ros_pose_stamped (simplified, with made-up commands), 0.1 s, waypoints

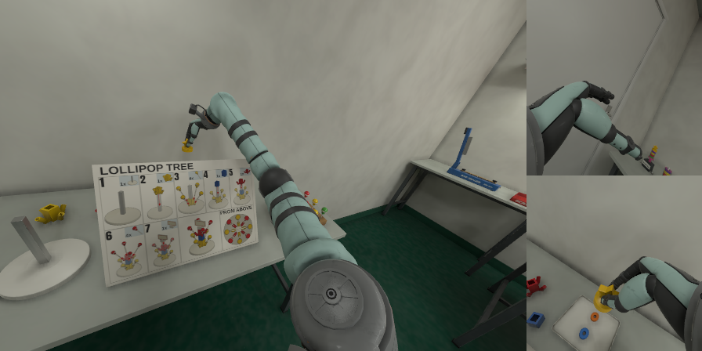R 678 -464 265, 18 38 -91, 91 -42 0, 1, tips 13 28 105, 14 47 106, 5 38 53. L 259 484 300, 88 -48 0, -44 -80 -41, 81, tips 13 10 103, 18 -89 104, 3 -89 105. Base. Head -58 23. Camera 160 -81 517, 40 -78 -48, -83 -53 18
right_pose: {position: {x: 0.6784, y: -0.4644, z: 0.2653}, orientation: {x: -0.821, y: -0.528, z: -0.184, w: 0.115}}
right_gripper: {position: 0.0014}
right_thumb: {thumb_x: 0.0131, thumb_y: 0.0282, thumb_z: 0.1046}
right_index: {index_x: 0.0143, index_y: 0.0467, index_z: 0.1061}
right_middle: {middle_x: 0.0054, middle_y: 0.0378, middle_z: 0.0531}
left_pose: {position: {x: 0.2594, y: 0.4843, z: 0.2996}, orientation: {x: 0.633, y: -0.314, z: 0.707, w: 0.030}}
left_gripper: {position: 0.0806}
left_thumb: {thumb_x: 0.0127, thumb_y: 0.0103, thumb_z: 0.1033}
left_index: {index_x: 0.0178, index_y: -0.0890, index_z: 0.1043}
left_middle: {middle_x: 0.0034, middle_y: -0.0895, middle_z: 0.1053}
base: {forward: 0.0000, left: 0.0000, turn_left: 0.000}
head: {pan: -1.008, tilt: 0.393}

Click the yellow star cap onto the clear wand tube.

right_pose: {position: {x: 0.6779, y: -0.4637, z: 0.2661}, orientation: {x: -0.821, y: -0.528, z: -0.184, w: 0.114}}
right_gripper: {position: 0.0000}
right_thumb: {thumb_x: 0.0164, thumb_y: 0.0481, thumb_z: 0.0971}
right_index: {index_x: 0.0174, index_y: 0.0261, index_z: 0.0968}
right_middle: {middle_x: 0.0054, middle_y: 0.0373, middle_z: 0.0537}
left_pose: {position: {x: 0.2589, y: 0.4850, z: 0.2993}, orientation: {x: 0.631, y: -0.315, z: 0.708, w: 0.029}}
base: {forward: 0.0094, left: 0.0840, turn_left: 0.172}
head: {pan: -1.006, tilt: 0.393}
